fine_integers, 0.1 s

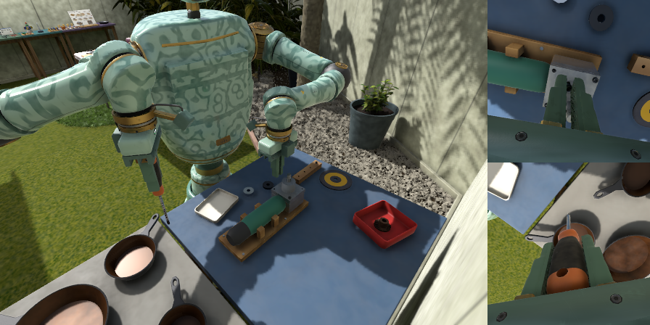R 399 -309 271, -1 -3 -100, 88 -47 1, 30. L 403 27 124, 0 1 -100, -11 99 1, 7. Base. Camera 830 -385 585, -67 46 -58, 60 80 -5
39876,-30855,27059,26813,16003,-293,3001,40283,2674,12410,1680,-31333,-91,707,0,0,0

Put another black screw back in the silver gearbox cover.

39856,-30805,27087,26819,16006,-286,0,40649,1031,11299,1688,-31384,24,17,0,0,4
